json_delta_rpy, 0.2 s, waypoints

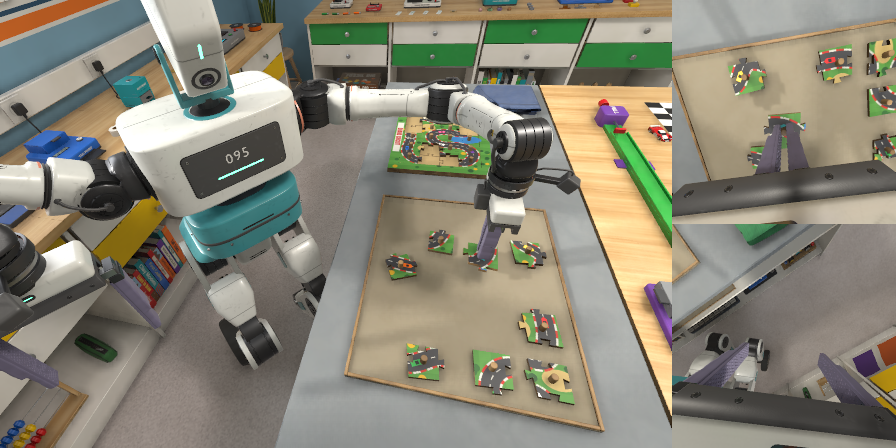R 341 -319 195, 0 0 -100, 0 -100 0, 128. L 520 331 74, 1 0 -100, 64 -77 1, 10. Base. Camera 726 -144 628, -60 36 -71, 58 81 -8

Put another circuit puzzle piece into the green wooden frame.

{"right": {"position": {"x": 0.1, "y": 0.0, "z": 0.1}, "rotation": {"roll": -0.1, "pitch": 0.0, "yaw": 0.0}}, "left": {"position": {"x": -40.6, "y": 45.9, "z": -0.6}, "rotation": {"roll": 0.0, "pitch": 0.7, "yaw": 0.5}, "grip": 0.00}, "base": {"forward": -0.1, "left": -0.1, "turn_left": 0.0}}
